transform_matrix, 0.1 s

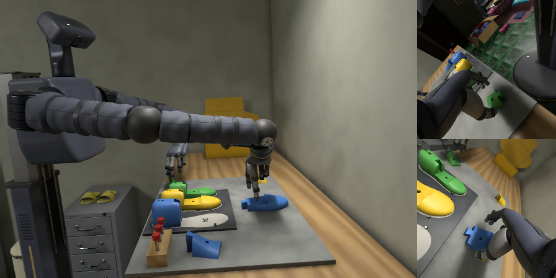R 661 -87 72, 0 0 -100, -10 100 0, 75, tips 15 2 125, 24 91 125, 6 92 125, -10 41 66, -21 39 60. L 374 141 70, 0 0 -100, 25 97 0, 57, tips 15 -11 125, 24 -83 126, 6 -83 126, -10 -40 66, -22 -39 59. Camera 608 -1006 402, -8 98 -17, 100 7 -6
right matrix: -0.995 -0.097 -0.002 0.661 -0.097 0.995 0.000 -0.087 0.002 0.000 -1.000 0.072; gripper: 0.075; thumb: 0.015 0.002 0.125; index: 0.024 0.091 0.125; middle: 0.006 0.092 0.125; ring: -0.010 0.041 0.066; little: -0.021 0.039 0.060
left matrix: -0.967 0.253 0.000 0.374 0.253 0.967 -0.002 0.141 0.000 -0.002 -1.000 0.070; gripper: 0.057; thumb: 0.015 -0.011 0.125; index: 0.024 -0.083 0.126; middle: 0.006 -0.083 0.126; ring: -0.010 -0.040 0.066; little: -0.022 -0.039 0.059

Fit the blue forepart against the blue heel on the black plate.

right matrix: -0.996 -0.092 0.004 0.663 -0.092 0.996 -0.005 -0.089 -0.004 -0.006 -1.000 0.072
left matrix: -0.967 0.253 -0.001 0.373 0.253 0.967 -0.002 0.140 0.000 -0.002 -1.000 0.071; gripper: 0.058; little: -0.021 -0.039 0.059
